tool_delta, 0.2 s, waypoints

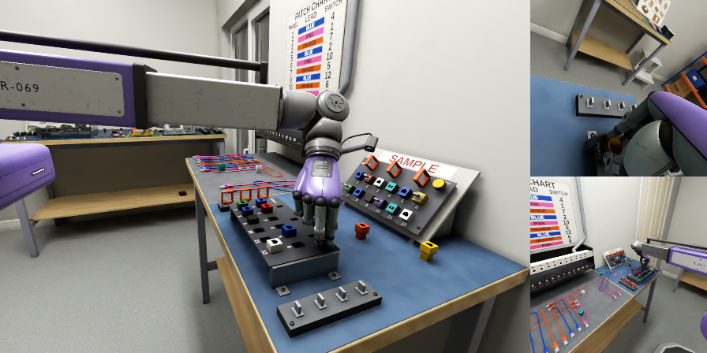R 107 223 384, 1 100 0, -26 1 -97, 13, tips 15 33 122, 24 61 123, 6 60 123, -8 29 64, -17 31 56. Base. Camera 285, 0 29 96, 100 -2 0

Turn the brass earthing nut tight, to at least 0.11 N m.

R500500499499499521487t504525489i497486496m499487494r500500499l501500501
